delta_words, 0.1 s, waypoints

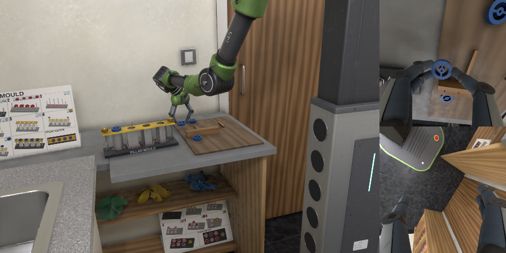R 559 480 1107, -20 95 23, -74 -30 61, 126, tips 0 -75 146, 12 74 147, -12 74 147. L -64 457 1387, 1 100 2, 93 -1 36, 32, tips 0 24 145, 12 -25 146, -12 -25 146. Base. Camera 1384, -2 33 94, 100 6 0

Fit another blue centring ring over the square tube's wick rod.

R right 0 tipaway 0t500500500i500500500m500500500 L left 19 up 30 near 15 tipaway 1 ccw 12 close 15t500489497i500510498m500508498 B500500500
